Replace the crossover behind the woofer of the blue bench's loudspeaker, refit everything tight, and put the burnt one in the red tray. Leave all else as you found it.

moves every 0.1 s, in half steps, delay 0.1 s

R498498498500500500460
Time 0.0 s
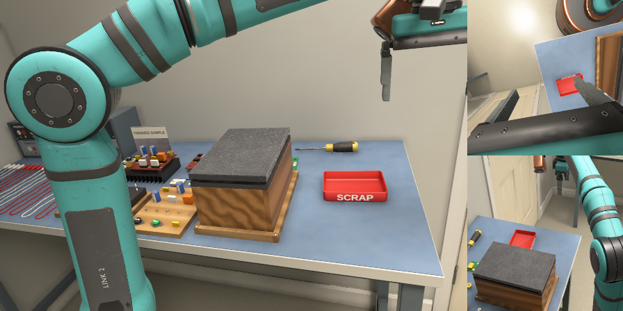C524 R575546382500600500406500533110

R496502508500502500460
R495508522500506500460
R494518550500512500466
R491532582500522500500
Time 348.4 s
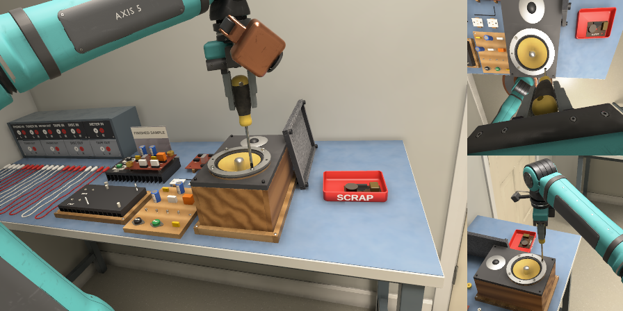C524 R499546408499600500599501486033

R498492496500386500500
R500496496500358500500
R500498498500346500500
R500498498502342500500
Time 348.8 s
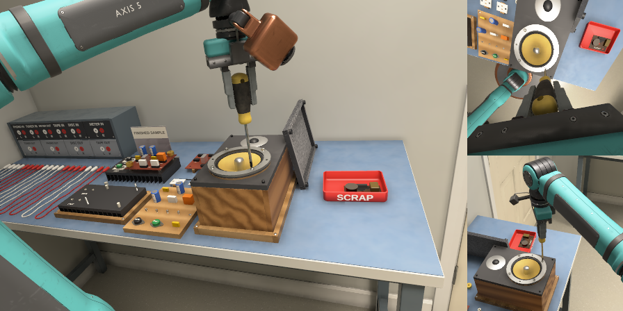C524 R499545408499600500596501528033

R500498498502340500500
R500496498502338500500
R500496496502338500500
R498498496500338500500
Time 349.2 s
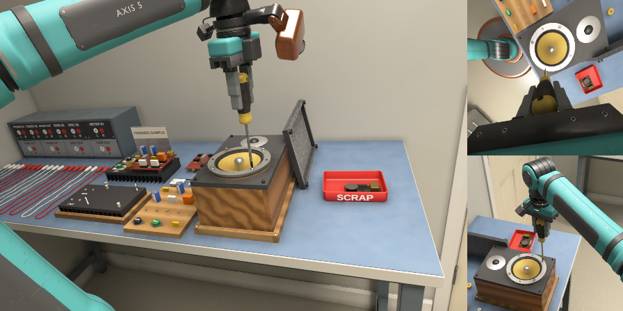C524 R499545408499600499536501593033

R498498496502340500500
R498498498502340500500
R500498498502340500500
R500498498500338500500
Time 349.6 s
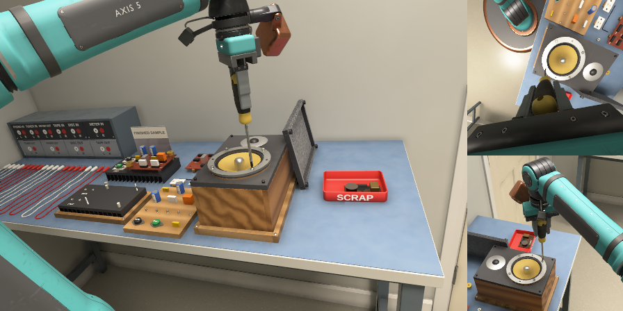C524 R499545408500600499456501590033

R500498498500338500500
R500498498500338500500
R500498498500338500500
R500498498500340500500
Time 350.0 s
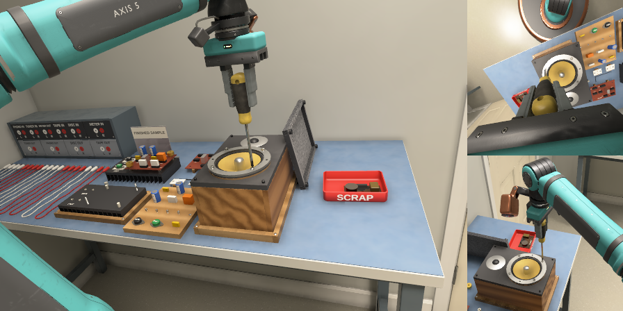C524 R499545408501600500404501528033

R500498498500340500500
R498498498500338502500
R498498498500338502500
R498496498500338500500
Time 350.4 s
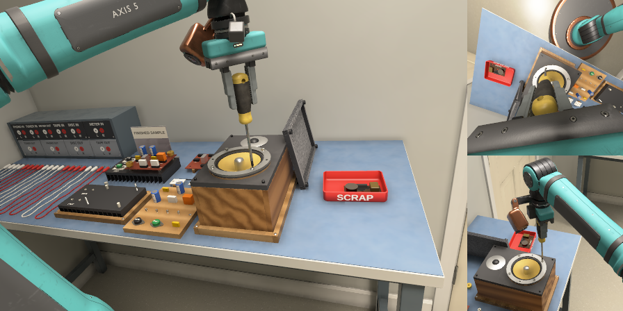C524 R499545408501600500409501458033

R500496498500340500500
R500502498500368500500
R500508498500412500500
R500512498
